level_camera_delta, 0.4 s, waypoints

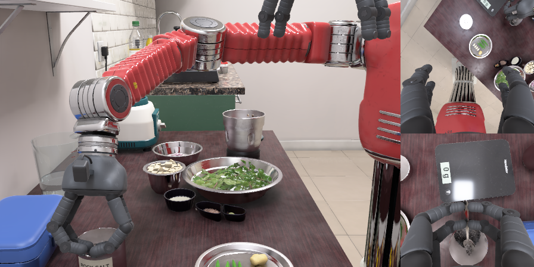R -167 329 520, -5 92 -40, -100 -6 -1, 4, tips 18 -11 131, 18 9 129, -18 8 130, -18 -9 131. L 153 7 531, 0 100 0, -69 0 72, 126, tips 18 74 147, 18 -74 147, -18 -74 147, -18 74 147. Camera 406, 0 26 96, 100 1 0

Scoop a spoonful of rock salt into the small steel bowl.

R500490487528503508496t500504495i500496500m500497498r500506495 L500500500
